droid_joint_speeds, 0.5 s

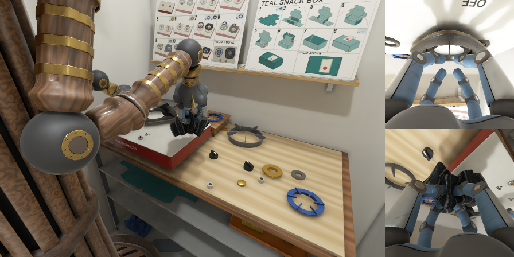R joints 9 -32 20 140 20 -89 -79, 347 -379 1026, 36 2 -93, 49 85 21, 18, tips 0 -20 175, 18 2 175, -5 18 176, -22 -3 177. L joints 0 -16 -35 112 -18 -52 -32, 527 -86 983, 68 -27 -68, -18 83 -52, 31, tips 0 26 179, 26 0 179, 0 -25 178, -25 0 179. Torso joints 616. Base. Camera -374 -473 1362, 88 11 -47, 12 -99 -1

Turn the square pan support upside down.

[0.00, 0.00, 0.00, 0.00, 0.00, 0.00, 0.00, 0.98, 0.000, 0.000, 0.000, 0.000, 0.000, 0.000, 0.000, 0.000, 0.000, 0.000, 0.000, 0.000, -0.03, 0.70, -0.19, -0.19, 0.46, -1.13, 0.22, 0.84, 0.000, 0.000, 0.000, 0.000, 0.000, 0.000, 0.000, 0.000, 0.000, 0.000, 0.000, 0.000, 0.000, 0.000, 0.000, 0.000]
